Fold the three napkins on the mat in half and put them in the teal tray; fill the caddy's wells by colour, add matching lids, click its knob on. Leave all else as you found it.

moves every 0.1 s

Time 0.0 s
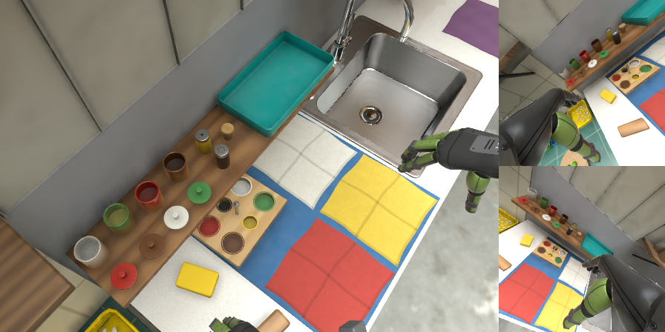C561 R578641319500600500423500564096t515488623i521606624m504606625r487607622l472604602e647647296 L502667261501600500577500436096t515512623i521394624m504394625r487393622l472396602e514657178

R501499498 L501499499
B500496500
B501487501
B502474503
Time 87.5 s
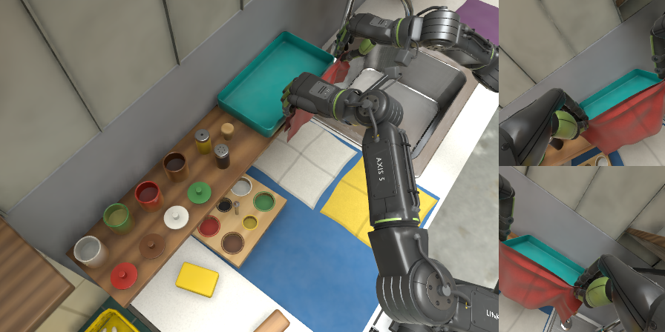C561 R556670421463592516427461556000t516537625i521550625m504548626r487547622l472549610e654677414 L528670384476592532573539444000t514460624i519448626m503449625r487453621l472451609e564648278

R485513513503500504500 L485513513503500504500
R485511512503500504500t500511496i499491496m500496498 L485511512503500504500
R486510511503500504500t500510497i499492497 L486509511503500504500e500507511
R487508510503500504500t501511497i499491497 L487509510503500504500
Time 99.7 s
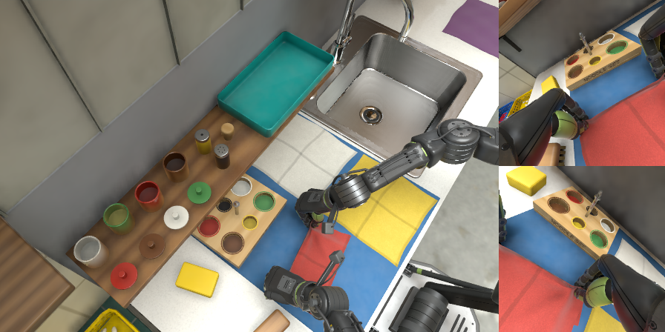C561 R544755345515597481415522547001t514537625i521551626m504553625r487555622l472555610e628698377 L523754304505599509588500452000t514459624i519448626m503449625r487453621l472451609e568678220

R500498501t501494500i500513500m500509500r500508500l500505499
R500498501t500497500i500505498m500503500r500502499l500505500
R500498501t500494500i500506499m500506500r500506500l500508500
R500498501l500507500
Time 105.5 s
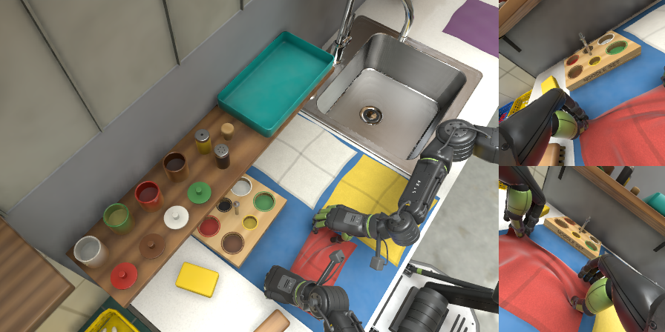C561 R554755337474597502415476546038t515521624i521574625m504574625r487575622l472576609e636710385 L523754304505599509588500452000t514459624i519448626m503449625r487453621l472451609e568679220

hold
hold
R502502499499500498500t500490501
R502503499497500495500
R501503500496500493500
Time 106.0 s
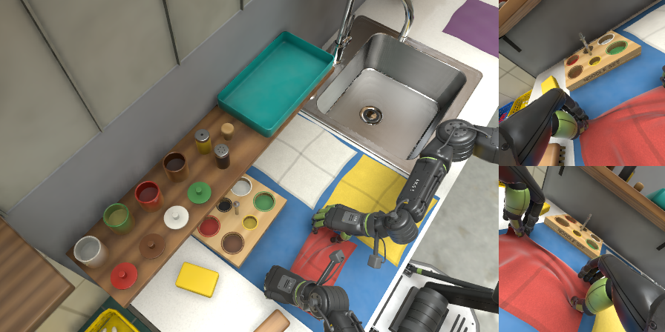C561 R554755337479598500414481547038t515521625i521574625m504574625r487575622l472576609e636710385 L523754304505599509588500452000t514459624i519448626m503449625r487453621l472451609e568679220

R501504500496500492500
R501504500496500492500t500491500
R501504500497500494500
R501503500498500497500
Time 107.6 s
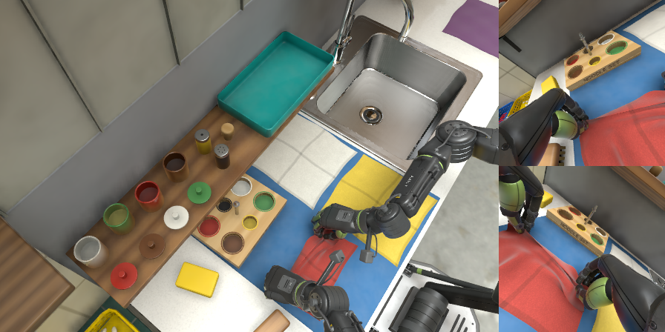C561 R554756337489599494413493548001t516544620i521558623m504562624r487562622l472563609e635709384 L523754304505599509588500452000t514459624i519448626m503449625r487453621l472451609e568678220

Rt500504499r500496500l500497500
Rt500505499i499495499m500497500r500496500l500497500
Ri499495499m500497500l500497500
Rt501506498i500494498m500496499r500497500l500497500
Rt501507497i500493498r500497500l500497500
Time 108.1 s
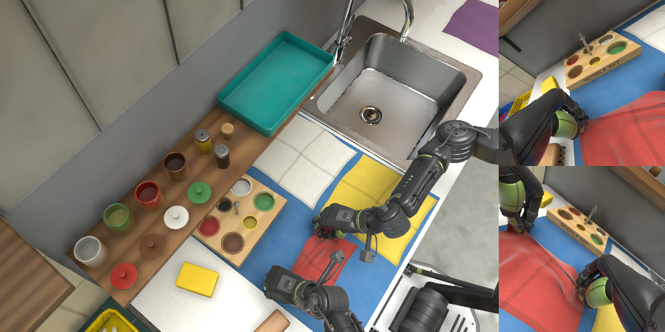C561 R554756337489599494413493548000t516544620i520557624m504559624r487558622l472560609e635709384 L523754304505599509588500452000t514459624i519448626m503449625r487453621l472451609e568678220

Rm500496499
hold
Rt501508497i499492498r500499500l500499500
R502499500r500499500
R502497500m501496499r500499500
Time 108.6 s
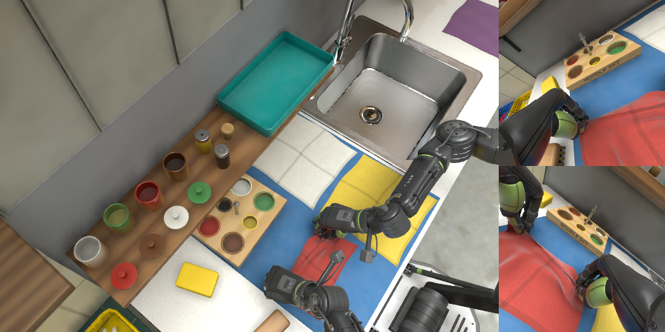C561 R554756337489599494413493548000t516543621i520556624m504558624r487555622l472557609e635709384 L523754304505599509588500452000t514459624i519448626m503449625r487453621l472451609e568679220

R502494500t501509497i500492497r500499500l500499500
R501492500r500499500
R501491500t501510496i500491497m500497499r500499500l500499500
R501491500m500496499r500499500l500499500
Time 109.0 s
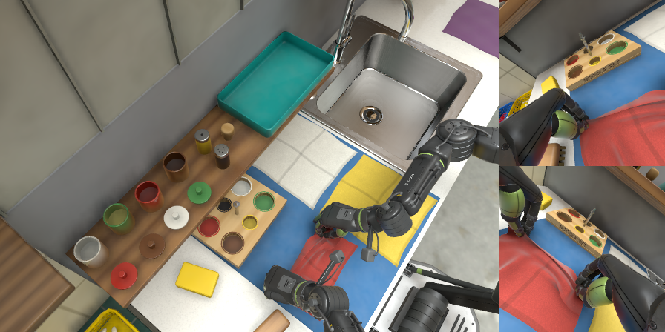C561 R554753337489599494413493548000t516544621i521556625m504556624r487554622l472556609e635708384 L523754304505599509588500452000t514459624i519448626m503449625r487453621l472451609e568679220

R502493500r500499500
R502496500t501510496r500499500l500499500
hold
Rt501511496i499490497r500499500
hold
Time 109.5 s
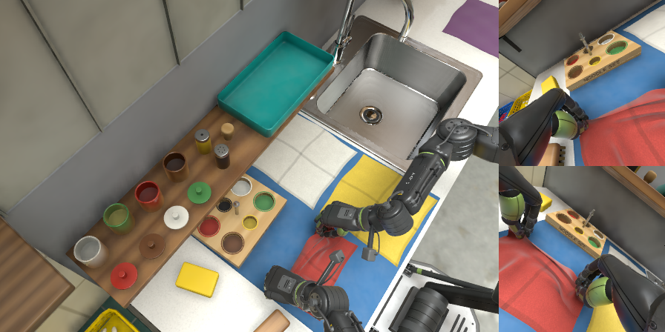C561 R554752337489599494413493548000t516544621i521556625m504554624r487552622l472554609e635708384 L523754304505599509588500452000t514459624i519448626m503449625r487453621l472451609e568678220

R501498501m500497499l501499500 L502498500
R501497501t501512495i500489496r500499500 L502497500500501500500
R501495501501501500500m500497499l500498500 L502494500500502501500
R501492502501503500500r500499500 L502490500501502502500
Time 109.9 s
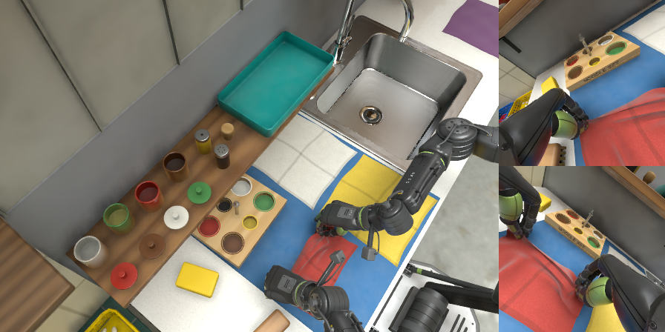C561 R554751337489599495413493549000t517544622i522556625m504554624r487551622l473553609e634707384 L523753304505599509587500451000t514459624i519448626m503449625r487453621l472451609e569678220

R501489503500504500500m500497499e496491499 L503487500501503502500
R501487503500504501500 L504485500501504501500
R501485504500504501500 L504483501501504502500
R500483505500504500500r500499500e495484500 L504482501501504502500
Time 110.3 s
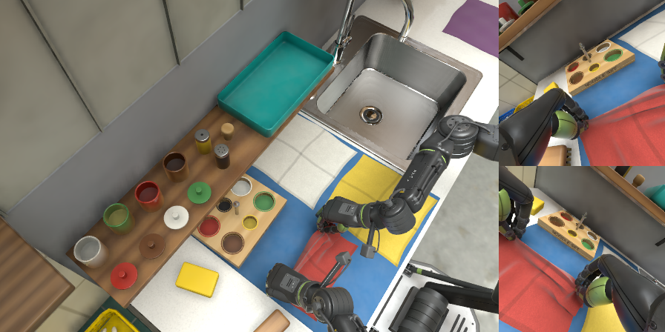C561 R554746339488599496416492554000t517544622i522556625m504553624r487551622l472552609e633704384 L524747304503599510584503447000t514459624i519448626m503449625r487453621l472451609e571678217

R500483505501504500500e494478500 L504481501502504502500
R500483505501504501500 L504480502502504503500
R501482506501503501500 L504480502502504503500
R501482506501502501500e499489502 L505481501501503502500
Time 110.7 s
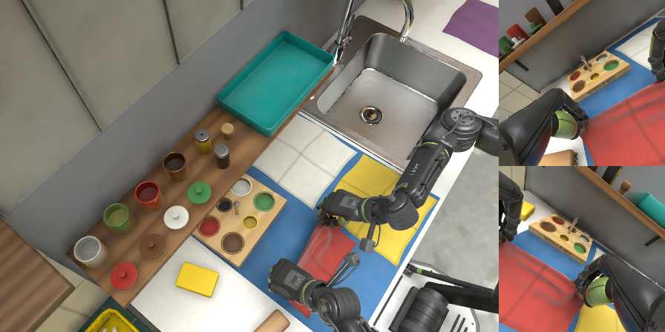C561 R553739341487599498419491558000t517544622i522556625m504553624r487550622l472552609e632697385 L525739305499599513581508442000t514459624i519448626m503449625r487453621l472451609e573678214

R501481507e498481503 L505479503501501502500
R502480509501501501500e500479506 L504478505502501502500
R504477511501501502500e502483508 L505476508502501503500
R506474514502501503500e503484509 L506473512502500503500
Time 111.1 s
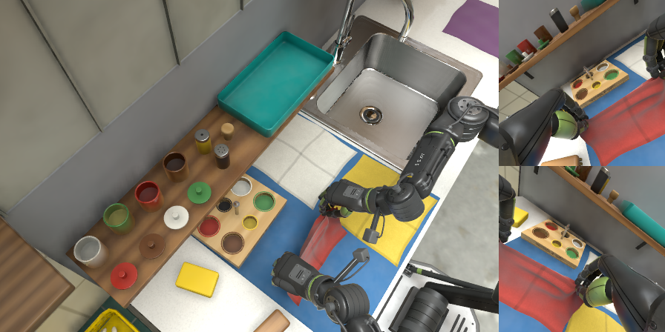C561 R553731344485599499420489559000t517544622i522556625m504553624r487550622l472552609e632689388 L526731306497599515579512440000t514459624i519448626m503449625r487453621l472451609e574677213

R507471516502500503500i498489496e505475512 L506471515502500503500
R507469517502500503500e507472513 L506469516503500504500e497495503
R508470518503500503500e508478512 L506469517503500504500e495491508
R508471518503500503500 L506471517502500503500
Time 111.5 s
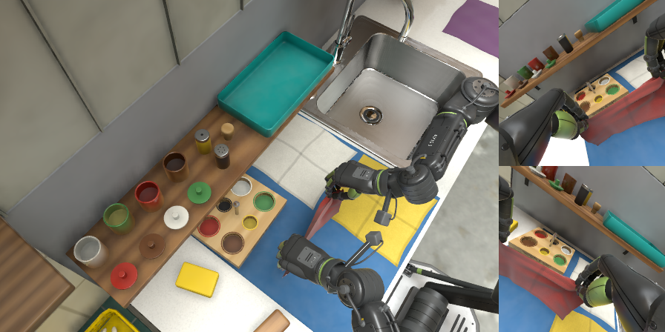C561 R555718352480598503421482559000t516544622i521556625m504553624r487550622l472552609e635679394 L528717314491598520579519441000t514459624i519448626m503449625r487453621l472451609e572674216

R508472517503500504500 L505472516502500503500
R507476515502501503500 L505477515502500503500
R506481512502501502500 L504481512
R505486509 L503486508501500501500
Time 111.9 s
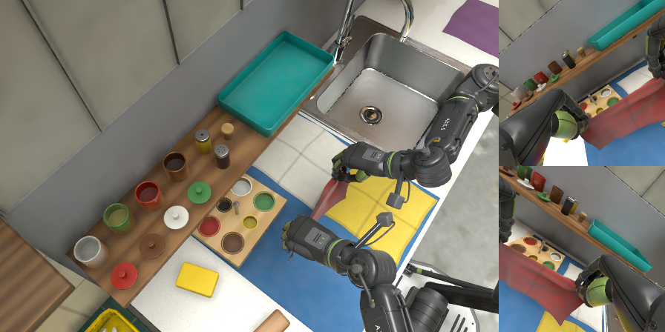C561 R557707358475597506423476559000t516544622i521556625m504553624r487550622l472552609e639674399 L530707321488597522578523442000t514459624i519448626m503449625r487453621l472451609e569669220

R504491505501500501500 L502491504
hold
hold
hold
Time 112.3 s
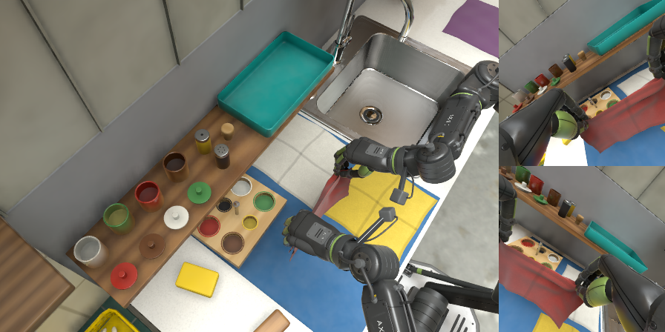C561 R558705359474596507423475559000t516544622i521556625m504553624r487550622l472552609e640673399 L530705322487596523578524442000t514459624i519448626m503449625r487453621l472451609e569669221

hold
hold
hold
hold
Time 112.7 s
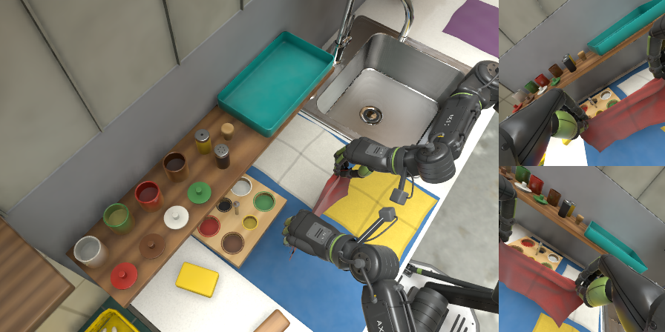C561 R558705359474596507423475559000t516544622i521556625m504553624r487550622l472552609e640673400 L530705322487596523578524442000t514459624i519448626m503449625r487453621l472451609e569669221

hold
hold
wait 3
R503497505 L502497503500500501500
R504493509 L503493507
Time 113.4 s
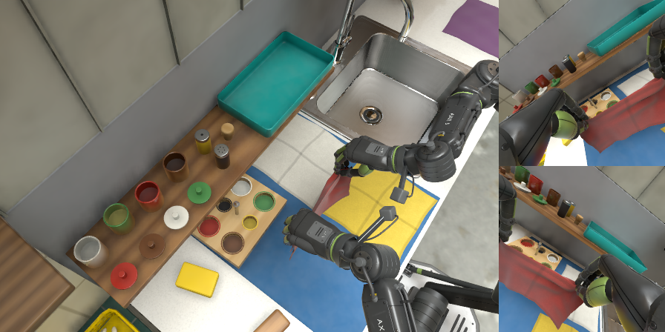C561 R558704360474596507423475559000t516544622i521556625m504553624r487550622l472552609e640673400 L531704323487596523577525442000t514459624i519448626m503449625r487453621l472451609e569668221

R505488516501500501500 L504488514500500501500
R506484522e512492512 L505483520501500502500
R507479528501500502500e516490515 L506479526501500502500
R508476531502500502500e518490516 L507476530501500502500
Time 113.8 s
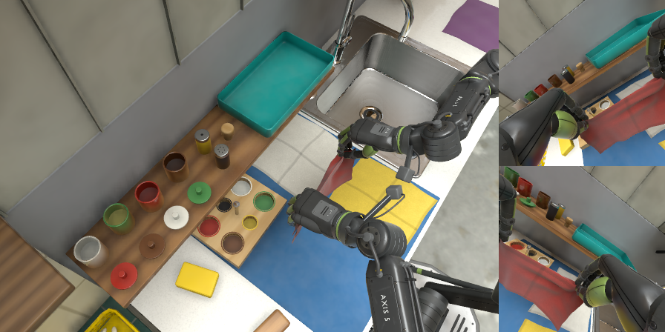C561 R560697370472596509423472558000t516544622i521555625m504553624r487550622l472552609e645670405 L533696333485596525577527442000t514459624i519448626m503449625r487453621l472451609e566664229

R509474535502500502500 L507474533502500502500
R508473537502501503500 L506473536502500503500
R507473539502501503500 L505473537502500503500e496479535
R506474540502500502500 L505473537502500503500e498479535
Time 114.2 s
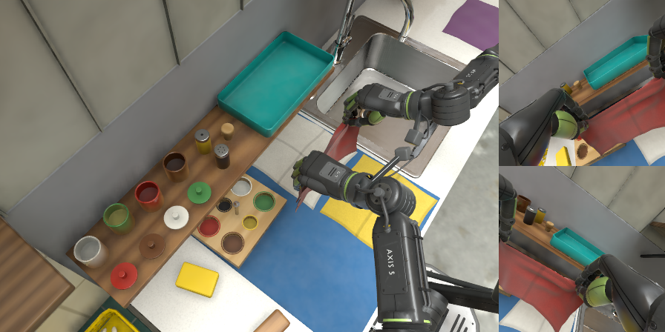C561 R562686386469594511425468558000t516544621i521555625m504553624r487550622l472552609e654666412 L535685349481594527575532442000t514459624i519448626m503449625r487453621l472451609e563655243

R505476538502500502500 L504476536502500503500e498485535
R503478536502500503500 L502478535502500503500e499488534
R501483534502501503500 L499483532502500503500e501490531
R498488531502501502500 L497487529502500503500
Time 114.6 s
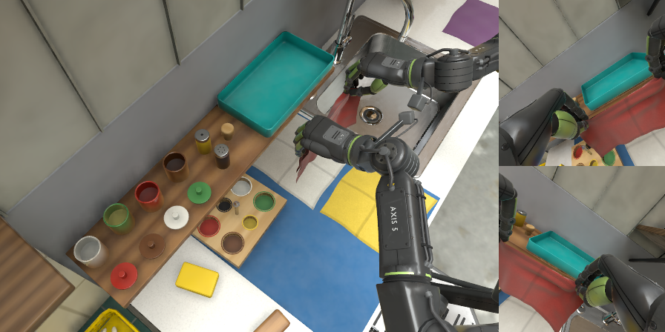C561 R563678400466593514426464557000t516544621i521555625m504553624r487550622l472552609e661664417 L535677363478593529574535443000t514459624i519448626m503449625r487453621l472451609e563648257

R495491528502500502500 L493491526502500502500
R493493526502500502500 L491494524502500502500
R490496526501500502500 L489496525502500502500
R488497527501500502500e499502500 L487496525502500502500
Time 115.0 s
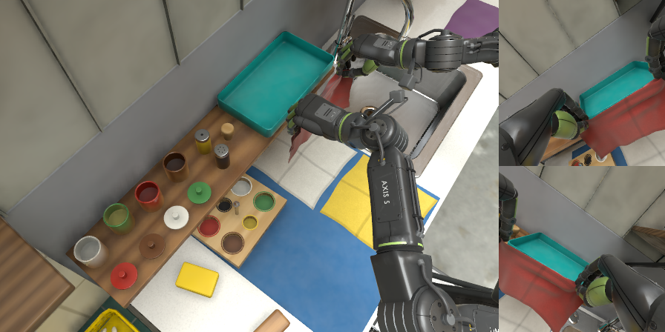C561 R558675413463592515427461556000t516545621i521555625m504553624r487550622l472552609e663665418 L531674376476592532573539444000t514459624i519448626m503449625r487453621l472451609e563648268

R487497527502500502500e496500498 L486497525501500502500
R487496525502500502500 L485497523501500503500
R486498522502501503500 L484498520502499503500
R485499519502501503500 L484498517503499503500
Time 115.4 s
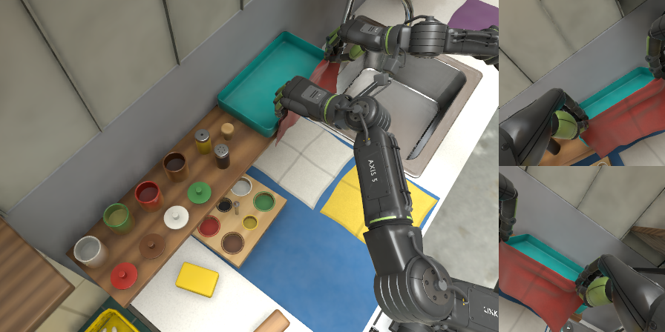C561 R552674423460590518428458555000t516545621i521555625m504553624r487550622l472552609e661666416 L524673387473590534572542445000t514459624i519448626m503449625r487453621l472451609e564649279

R485500516502500503500 L484500514502500503500e502505518
R485502514503500503500 L483502512502500503500e502505517
R486505513503500503500 L484505511503500503500
R486508513503500503500 L485507511503500504500
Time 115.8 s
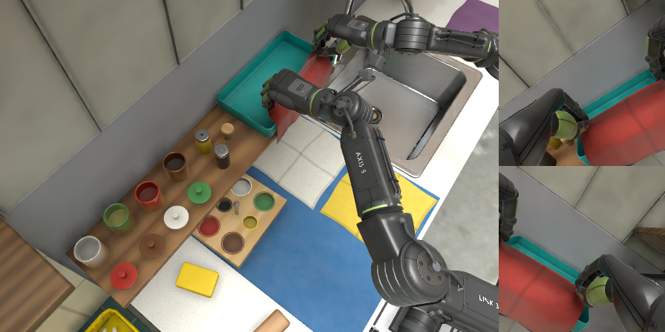C561 R545675429457588520430453553000t516545621i521555625m504553624r487550622l472552609e657667414 L517675393470588537570547446000t514459624i519448626m503449625r487453621l472451609e565651285

R487509513503501504500 L485509511503500504500
R488510511503500504500 L486510510503500504500
R488510511503500504500 L486510509503499504500
R489509511503501504500 L487509508503499504500
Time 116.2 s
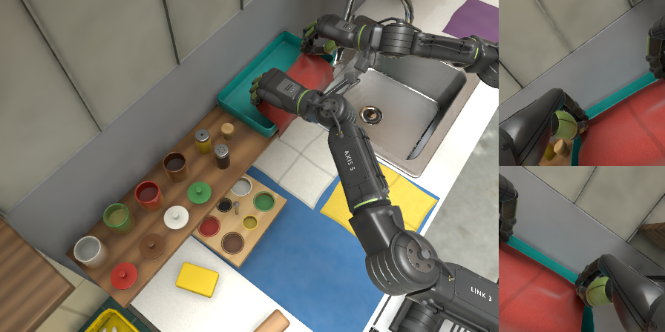C561 R538679435452584524433447552000t516545621i521555625m504553624r487550622l472552609e653671413 L511679398465585540567553448000t514459624i519448626m503449625r487453621l472451609e565656291

R490509510503500503500 L488508508502500504500
R490509509503500503500 L489508507502500503500
R490507509502500503500 L489507507503500503500
R490506508502500503500 L489506507503500503500
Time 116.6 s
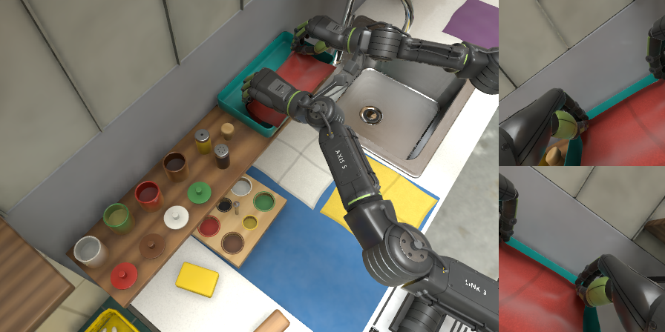C561 R533682439448582526435443550000t516545621i521555625m504553624r487550622l472552609e650674410 L505682403461581543565557450000t514460624i519448626m503449625r487453621l472451609e565660295

R491505508503501503500 L489504507502500503500
R491504508503501503500 L489504506502500503500
R492504508502500503500 L491503505502500503500
R492504507502500503500 L491504505502499503500
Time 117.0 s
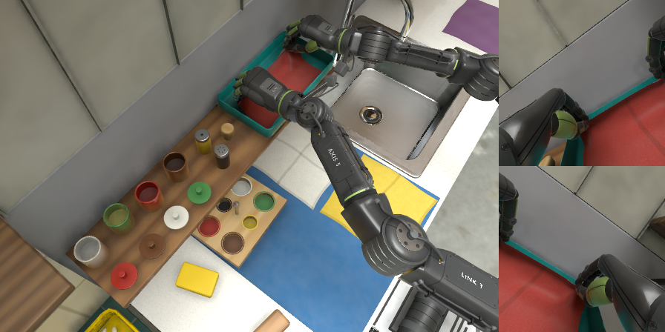C561 R528684443445578529438438548000t516545621i521555625m504553624r487550622l472552609e646675407 L501684406458579545563561452000t514460624i519448626m503449625r487453621l472451609e567664300

R493504506502500502500 L492503505502499503500
R495504505502500502500t501512496 L493504503502500503500
R497504504 L495504502
R498505503m501497499l500499500 L496505501
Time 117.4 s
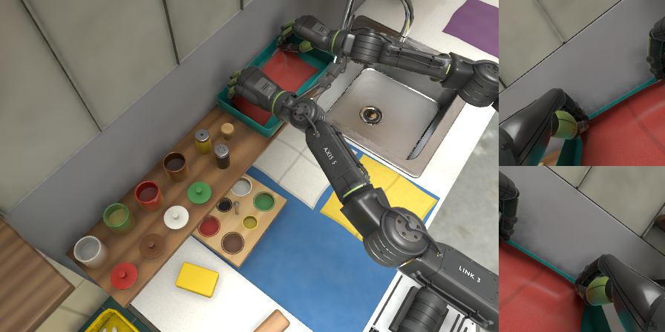C561 R525686445444577531439436547000t516545622i521556626m504554624r487550622l472552609e642677403 L497686409456577547561564453000t514460624i519448626m503449625r487453621l472451609e568667305

R498507501t501512495i499488495m501496498r500499500 L498508501
R499509500i499487495m500495498 L499509500
R500509499m500495498 L501509500
R501507498 L502508499
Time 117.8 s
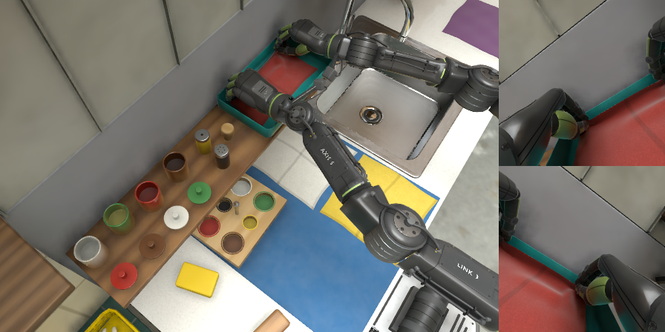C561 R524691446444577531439436547000t516546622i521556626m504554625r487549622l472551609e640678401 L496690410456577547561564453000t514460624i519448626m503449625r487453621l472451609e570670308

R502503498
R503500498500500501500l501499500 L503500498
L503499498
R503499498
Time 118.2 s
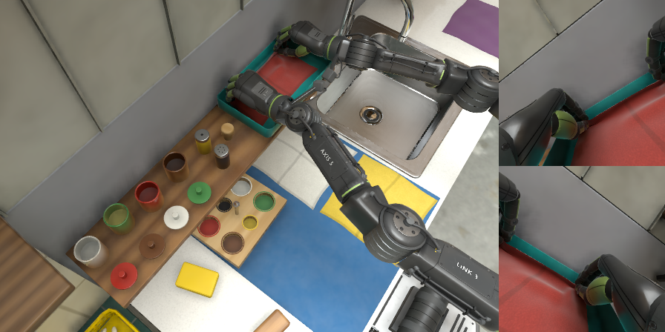C561 R524691446443576531439436547000t516546622i521556626m504554625r487549622l473551609e640679401 L496691410456576547561564453000t514460624i519448626m503449625r487453621l472451609e570671308

hold
Rt500507497i499491497m500497499r500502500l499502500 Lt503485494i501509496m501502498r500498501l500498500
R503499497t499496501i500499499m500503500r500508500l500506500 L503499497t502496498i502501499m501497500r500493501l500493500
R504499497t499488502i500504499m500507500r500511500l499511500 L504499497t501507500i502489501m500491500r500486501l500488500
Rt499488502i500505499l500510500 L504499497t501506500i500494499m500493500r500492500
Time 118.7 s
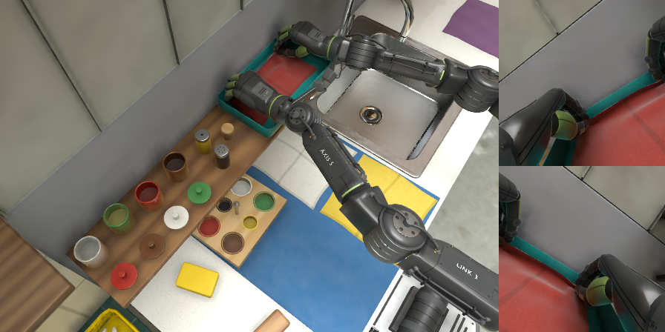C561 R524691446443576531440436547000t515541623i521556625m504556625r487556622l472556609e640679401 L496691410456576547561564453000t515460624i521445626m504445625r487445622l472444609e570671308

Rt500490501m500505500r500506500 L504499497t500509501i500492500m500493501r500493499l500494500
Rt500496501m500502501l500504500 Lt500505500i500497499l500496500
Rl500502500 Lt500502500r500497500
Rm500501500 Ll500498500
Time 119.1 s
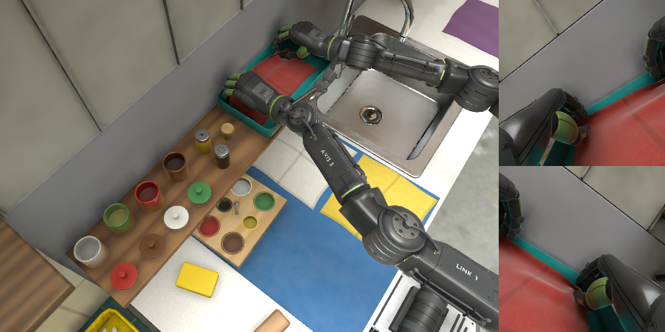C561 R524691446443576531439436547014t515533625i521561625m504561625r487562622l472564609e641679401 L496691410456576547561564453015t515468624i521438625m504438626r487438622l472436609e569671307

R503498498
Rt500499500 L503498498
R503496498 L503496498
R503494498i500501500r500501500l500501500 L502494498t500501500r500499500l500499500
R503492498 L503493498e504496506
